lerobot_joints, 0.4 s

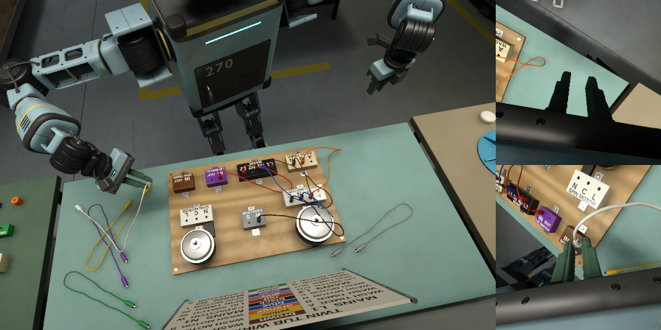R joints 110 108 -104 126 -67 64 -12, 297 -402 167, 25 52 -81, 45 -81 -38, 12. L joints 135 63 -120 112 110 -91 44, 380 340 235, -15 0 -99, 1 100 -1, 23. Torso joints 502. Base. Camera 770 -270 916, -44 18 -88, 46 88 -5
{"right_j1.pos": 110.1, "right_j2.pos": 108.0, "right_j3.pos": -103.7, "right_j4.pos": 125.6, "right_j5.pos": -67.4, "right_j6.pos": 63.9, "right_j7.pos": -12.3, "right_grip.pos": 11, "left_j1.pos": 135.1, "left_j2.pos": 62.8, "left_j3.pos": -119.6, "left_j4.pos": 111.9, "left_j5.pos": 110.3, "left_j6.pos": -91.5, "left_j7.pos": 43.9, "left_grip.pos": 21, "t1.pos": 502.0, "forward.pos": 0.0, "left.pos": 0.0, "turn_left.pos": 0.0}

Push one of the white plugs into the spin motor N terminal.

{"right_j1.pos": 105.8, "right_j2.pos": 96.4, "right_j3.pos": -110.2, "right_j4.pos": 134.2, "right_j5.pos": -93.1, "right_j6.pos": 34.6, "right_j7.pos": -4.2, "right_grip.pos": 0, "left_j1.pos": 135.1, "left_j2.pos": 62.8, "left_j3.pos": -119.6, "left_j4.pos": 111.9, "left_j5.pos": 110.3, "left_j6.pos": -91.5, "left_j7.pos": 43.9, "left_grip.pos": 21, "t1.pos": 501.4, "forward.pos": 0.0, "left.pos": -0.1, "turn_left.pos": 0.0}
